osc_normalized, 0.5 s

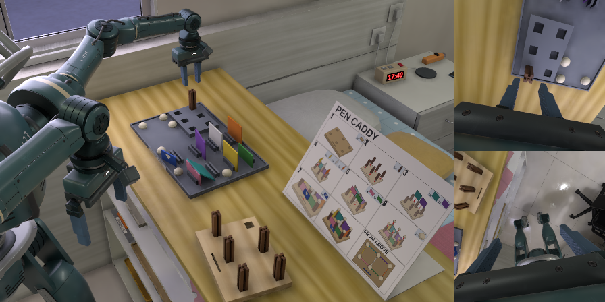R 352 -27 332, 0 0 -100, 0 -100 0, 110. L 135 796 133, 1 -1 -100, -60 -80 0, 37. Base. Camera 799 -563 980, -29 74 -60, 93 37 1

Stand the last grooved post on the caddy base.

[0.000, 0.000, 0.000, 0.000, 0.000, 0.000, -1.00, -0.001, 0.010, -0.103, 0.006, 0.002, 0.007, 0.33, 0.000, 0.000, 0.000]
